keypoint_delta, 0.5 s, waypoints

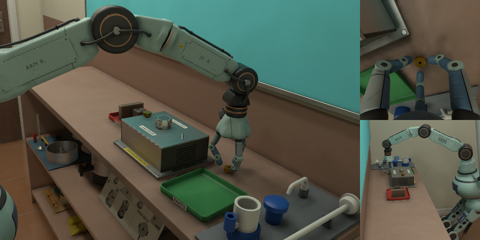R 173 469 885, 0 100 0, 97 0 -26, 39, tips 0 -27 147, 24 14 146, -23 14 147. Base. Camera 502, 2 36 93, 100 -6 0

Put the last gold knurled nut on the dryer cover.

R500518500516500496484500504t500509500i492495500m508495500 B500500500
